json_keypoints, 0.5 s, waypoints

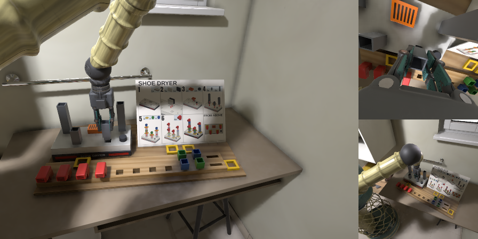R 692 -72 155, 1 0 -100, 48 -88 0, 31. Camera 72 -561 633, 83 24 -51, 32 -95 6
{"arm": {"points": [691.3, -72.2, 274.6, 679.8, -49.3, 154.7, 704.3, -94.2, 154.6]}}

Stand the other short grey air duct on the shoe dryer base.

{"arm": {"points": [692.1, -72.8, 270.8, 681.8, -52.4, 150.9, 703.9, -92.0, 150.8]}}
